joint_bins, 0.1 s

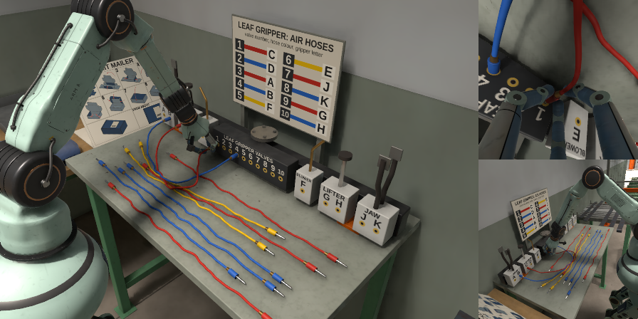R joints -13 32 110 -61 8 -27, 559 109 54, 46 0 -89, -13 99 -7, 17, tips 0 -16 147, 15 9 147, -15 9 147. Torso joints 290. Base. Camera -171 -789 752, 59 60 -54, 71 -70 0

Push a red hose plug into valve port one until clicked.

128 128 128 128 128 128 22 128 128 128 127 127 128 127 128 128 128 128 128 128
